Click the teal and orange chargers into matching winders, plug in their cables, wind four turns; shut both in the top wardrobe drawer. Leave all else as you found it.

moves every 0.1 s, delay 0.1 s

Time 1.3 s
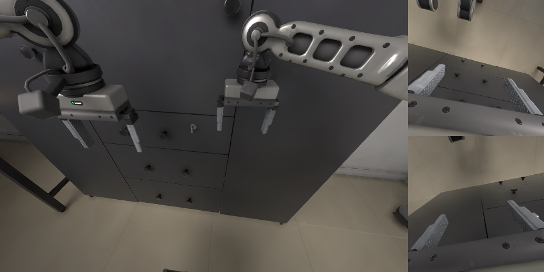C539 R529563328500600500400500509110e590521290 L454558305500600500400500509110e396494264 E506539

hold
B500500503
B500500509
B500500518
B500500528
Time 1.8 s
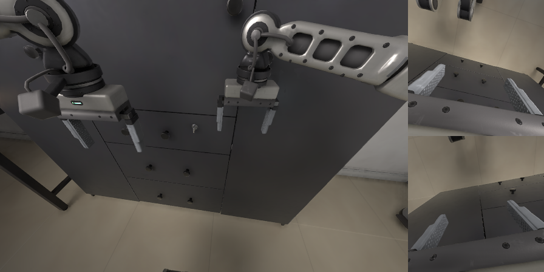C539 R529563328500600500400500509110e590521290 L454558305500600500400500509110e396494264 E506539

R499500500 B500500537
L499500500 B500500545
B500500553
B500500560
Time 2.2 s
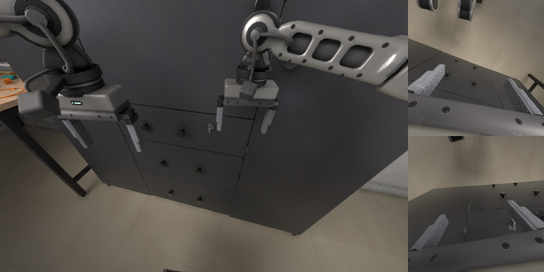C539 R529563328500600500400500509110e589521290 L454558305500600500400500509110e395494264 E506539

L500500499 B500500566
R499500500 B500500571
B500500575
L499500500 B500500578
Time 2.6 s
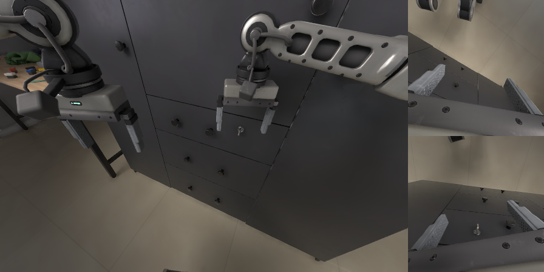C539 R529563328500600500400500509110e591520288 L454558305500600500400500509110e397494267 E506539

B500500580
B500500582
B500500582
B500500580
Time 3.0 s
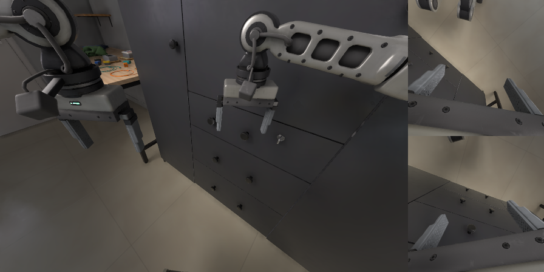C539 R529563328500600500400500509110e592520288 L454558305500600500400500509110e397494267 E506539

B500500577
B500500574
B500500570
B500500565
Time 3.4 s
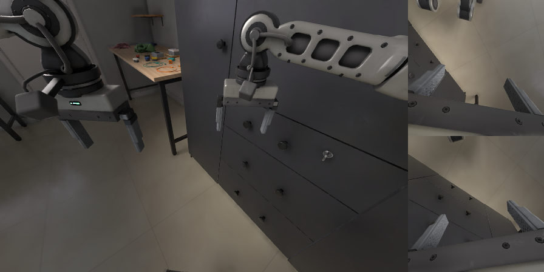C539 R529563328500600500400500509110e591520288 L454558305500600500400500509110e396494266 E506539

B500500558
L501500500 B500500551
R501500500 B500500543
B500500535
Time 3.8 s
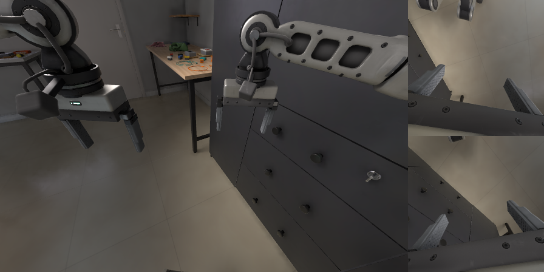C539 R529563328500600500400500509110e591520289 L454558305500600500400500509110e396494265 E506539

B500500526
B500500517
R501500500 L501500501 B500500508
hold
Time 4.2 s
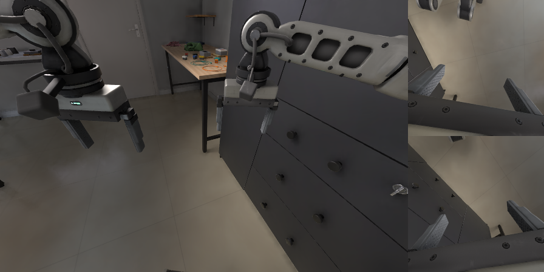C539 R529563328500600500400500509110e590521290 L454558305500600500400500509110e396494264 E506539

R501500500
hold
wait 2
R500498500 L500498500
R500493500e500493500 L500493500e500493500
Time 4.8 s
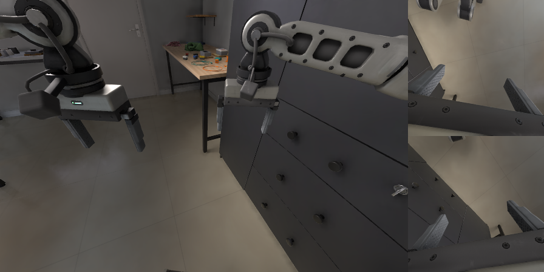C539 R529563328500600500400500509110e590521290 L454558305500600500400500509110e396494264 E506539

R500487500e500487500 L500487500e500487500
R500483500e500482500 L500483500e500482500
R500479500e500480500 L500479500e500480500
R500474500e499477500 L500474500e500478499
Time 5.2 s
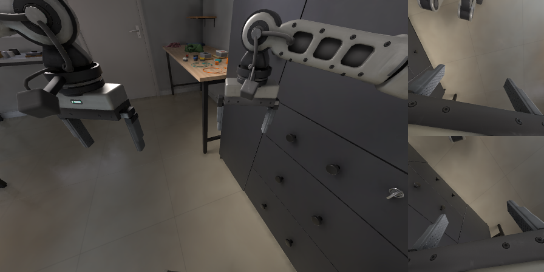C539 R529563328500600500400500509110e590519290 L454558305500600500400500509110e396493264 E506539

R500475500e499477500 L500475500e500478499
R500478500e500479500 L500478500e500479500
R500480500e500479500 L500480500e500479500
R500480500e500479500 L500480500e500479500
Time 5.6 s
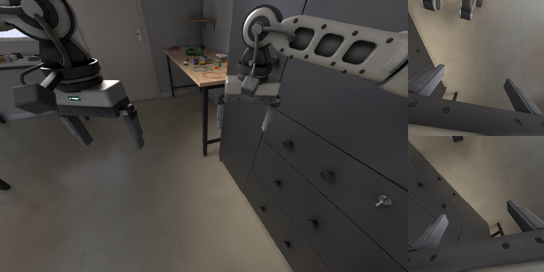C539 R529562328500600500400500509110e590520290 L454556305500600500400500509110e396493264 E506539

R500479500e500479500 L500479500e500479500
R500480500e500480500 L500480500e500479500
R500480500e500480500 L500480500e500479500
R500479500e500479500 L500479500e500479500
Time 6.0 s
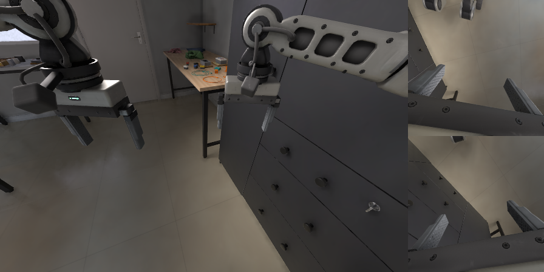C539 R529562328500600500400500509110e590519290 L454556305500600500400500509110e396492264 E506539

R500479500e500479500 L500479500e500479500
R500479500e500479500 L500479500e500479500
R500480500e500479500 L500480500e500479500
R500479500e500479500 L500479500e500479500
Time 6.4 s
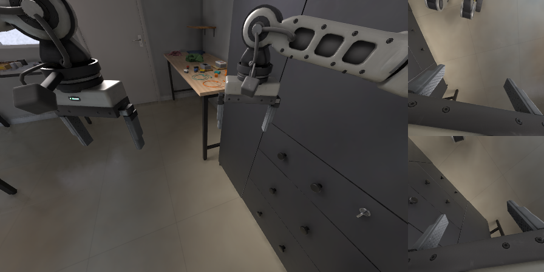C539 R529562328500600500400500509110e590520290 L454557305500600500400500509110e396493264 E506539

R500479500e500479500 L500480500e500479500
R500479500e500479500 L500479500e500480500
R500481500e500480500 L500480500e500480500
R500481500e500481500 L500481500e500480500
